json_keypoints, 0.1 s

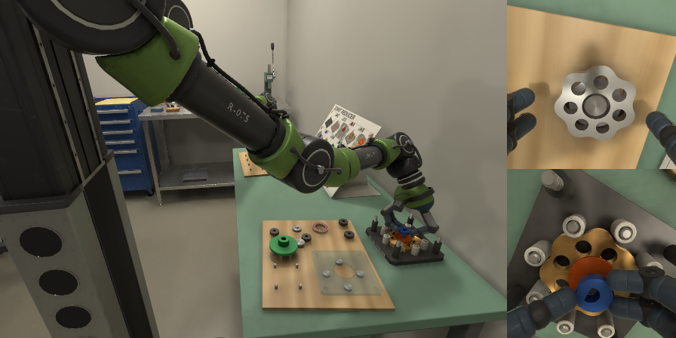R 682 -7 42, 0 0 -100, -53 85 0, 21, tips 0 -19 129, 12 20 130, -12 20 131. L 503 737 64, 0 0 -100, 100 7 0, 94, tips 0 56 145, 12 -55 147, -12 -55 147. Base. Camera 191 -540 515, 13 90 -41, 99 -16 -3
{"right": {"points": [681.8, -7.4, 162.4, 692.8, -24.9, 42.4, 670.9, 10.3, 42.4], "thumb": [0.0, -18.9, 128.8], "index": [11.5, 19.6, 130.3], "middle": [-11.5, 19.8, 130.7]}, "left": {"points": [502.5, 737.2, 184.5, 559.5, 740.8, 64.6, 445.9, 733.2, 64.4], "thumb": [0.0, 55.8, 145.2], "index": [11.5, -55.5, 146.8], "middle": [-11.5, -54.8, 146.5]}, "base": [0.0, 0.0, 0.000]}

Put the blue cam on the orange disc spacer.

{"right": {"points": [681.7, -7.9, 161.0, 688.8, -19.2, 41.0, 674.8, 3.4, 41.0], "thumb": [0.0, -15.4, 127.3], "index": [11.5, 18.0, 129.6], "middle": [-11.5, 16.5, 129.3]}, "left": {"points": [502.8, 737.1, 184.3, 559.9, 740.8, 64.4, 446.2, 733.2, 64.2], "thumb": [0.0, 56.1, 145.2], "index": [11.5, -56.0, 146.9], "middle": [-11.5, -54.5, 146.6]}}
